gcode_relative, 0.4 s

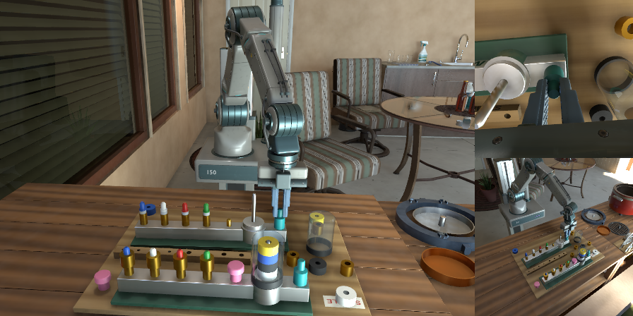R 576 160 898, 2 0 -100, -4 100 0, 12. Base. Camera 1330 115 1308, -94 -7 -34, -8 100 0

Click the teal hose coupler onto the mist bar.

G91 G1 X0.2 Y0.0 Z11.0 A0.0 B0.0 C0.0 S4.9
